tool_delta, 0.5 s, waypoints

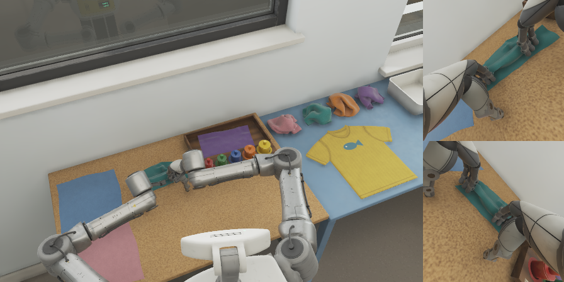R -156 1314 988, 5 100 -7, -67 9 74, 75, tips 11 5 134, 25 97 136, 7 97 135, -11 97 132. L -294 1316 923, 3 100 -8, 38 -9 -92, 75, tips 11 -5 134, 25 -96 135, 7 -97 135, -12 -97 132. Base. Camera 1338, -1 73 68, 100 2 0

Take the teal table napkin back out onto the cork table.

R500500501500500500499t500500500i500500500m500500500r500500500 L500499505502500500501t500501500i499499500m500500501r500500501 B500501500
